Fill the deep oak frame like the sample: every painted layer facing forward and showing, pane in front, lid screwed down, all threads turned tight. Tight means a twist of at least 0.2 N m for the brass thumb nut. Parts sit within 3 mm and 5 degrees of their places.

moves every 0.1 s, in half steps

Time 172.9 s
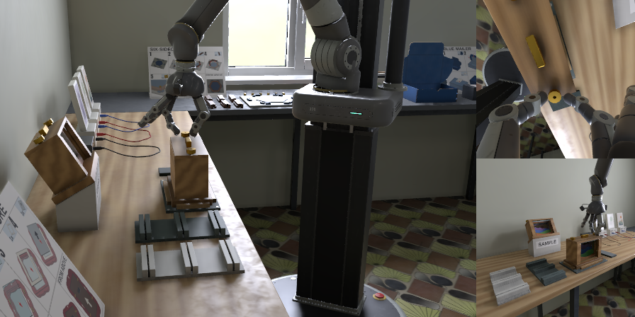C516 R461602665498600501401498511030t500472676i530625657m500525678r470622659e530462651

R500502500500394500500
R502502499499400498500
R500500500499440498500
R500498500500482500500
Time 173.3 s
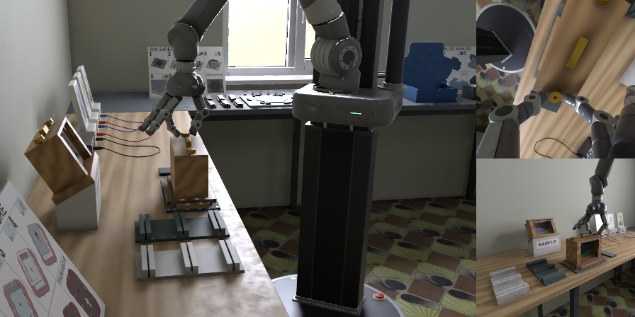C516 R461602665499600499416498446030t500472676i530625657m500525678r470622659e529461657

hold
hold
R500502500t500505500m500496500r500502498
Rt500506500m500495500
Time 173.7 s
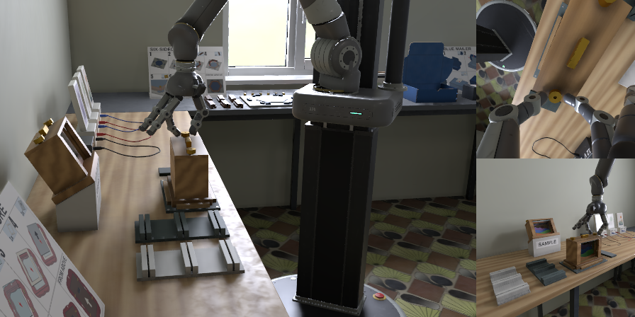C516 R461602665498600499416498446028t500473676i530625657m500525678r470622659e529461657

R500500500500502500500m500495500
R500500500500508500500t500501500m500495500
R500500500500526500500t500502499m500498499
R500500500500548500500t500506498i500498502m500493498r500502498
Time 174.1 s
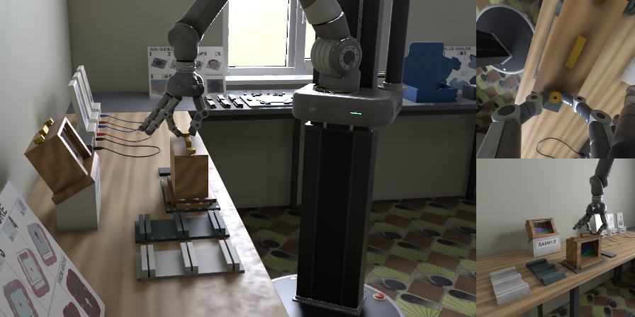C516 R461602665498600499411498454022t500476677i530625657m500521678r470621660e529461657

R500500500500574500500t500510497i500494505m500488496r500498502
R501500502500596500500t500511496i500493506m500485494r500494505
R498500501500606500500i500492506r500492506
R498500501500608500500t500511496i500492506r500492506
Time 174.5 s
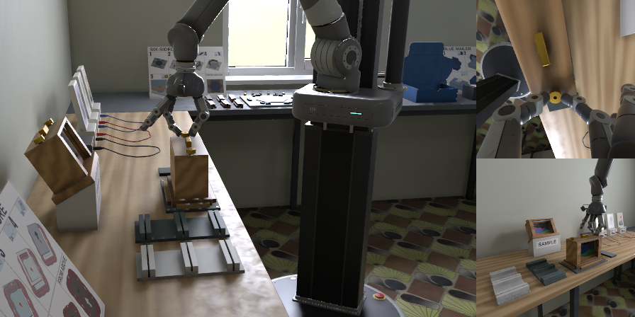C516 R461602665499600500402499521019t500477676i530618663m500520678r470616665e529462650

R501500502500608500500i500492506m500486495r500493505
R501500502500608500500i500492505r500493504e504518447
R498500501500608500500i500492505
R499500502502606499500i500492505r500495503
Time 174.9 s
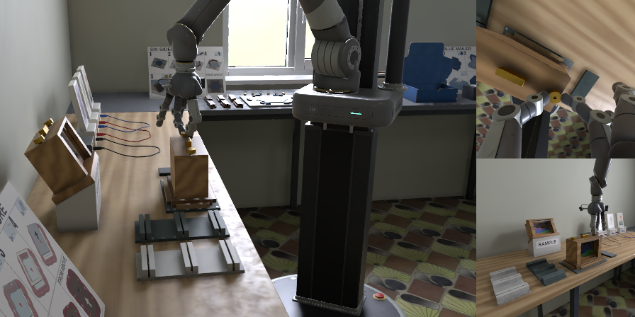C516 R461602665499600501442499581019t500477676i530609669m500519678r470607670e530466639

R499500502502606499500i500492505r500493504
R501500502502608501500
R501500502501608502500
R499500502500608500500
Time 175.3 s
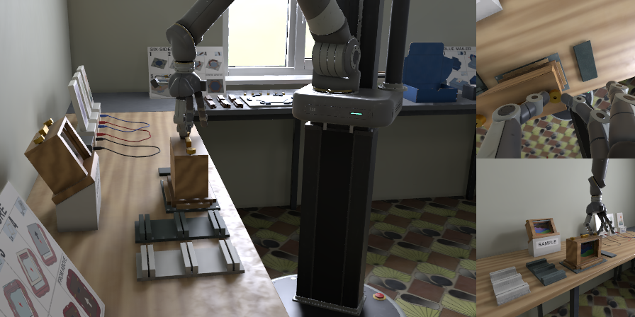C516 R461602665500600502521498598019t500477676i530600674m500519678r470601674e530473626

R499500502499608498500r500498501
R501500504500608500500
R501500504502606499500
R501500502502600499500
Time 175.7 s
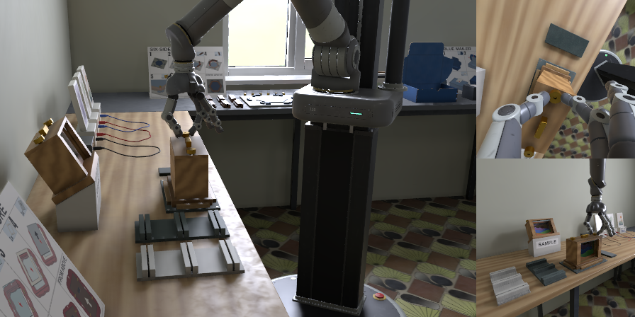C516 R461602665502600501591498541019t500477676i530600675m500520678r470599675e529484614

R501500504500562500500
R501500504
hold
hold
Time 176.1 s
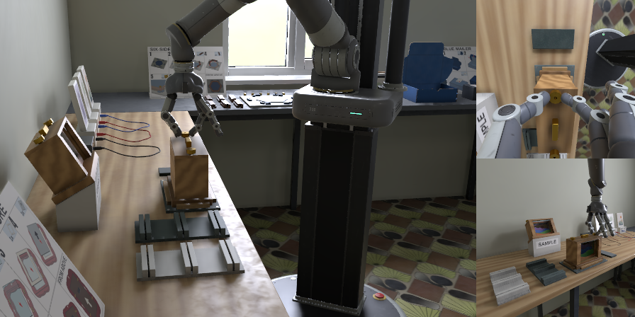C516 R461602665502600500599498515019t500477676i530600675m500520678r470599675e529488610

R501498502t500505499m500493498r500499500
R501498504500492500500t500499500m500499500r500499500
R501498504500472500500t500498500m500501500r500501500
R501498504500450500500t500497500m500502500r500501500
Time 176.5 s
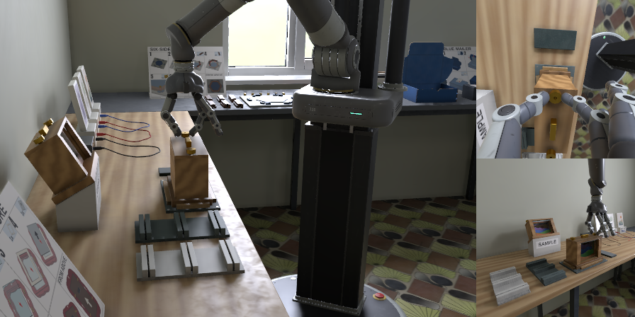C516 R461602665502600500597498524022t500475676i530600675m500521678r470598675e529487611

R501498502500424500500t500497500m500504500
R502500499502402499500
R502500499502394499500
R500498500500392500500
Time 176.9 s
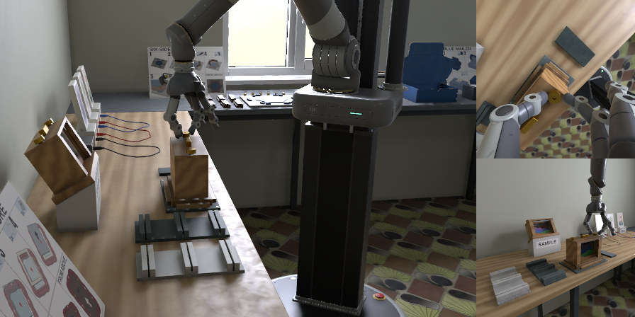C516 R461602666501600502559498580028t500473676i530600675m500524678r470599675e530477621

R500498500500392500500i500502499r500502499
R500500500500394500500i500513492r500513492
R499500498500394500500i500514491m500501500r500514491
R498498499500392500500i500512492r500513491
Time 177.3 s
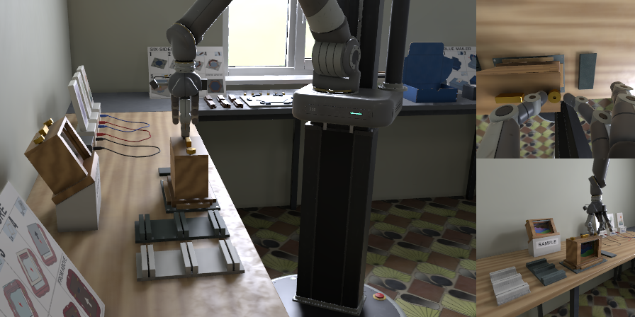C516 R461602666500600502480498598029t500472676i530609669m500525678r470608669e530468634

R498498501500392500500i500511492r500511492
R500498500500394500500i500510492r500510492
R500500500500394500500r500508494
R500500500500394500500i500503497r500505496
